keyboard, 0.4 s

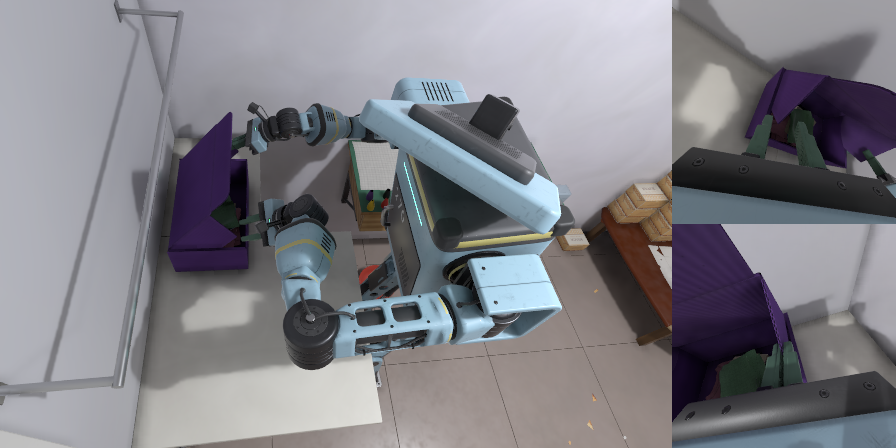R -209 938 904, -87 49 -8, -6 4 100, 2. L -115 891 566, -74 66 14, -20 -42 89, 32. Base. Camera 1139, 11 82 56, 99 -13 0

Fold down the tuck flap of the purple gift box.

R> z2 L> a4 r16 s9 i11 e2 l7 z3
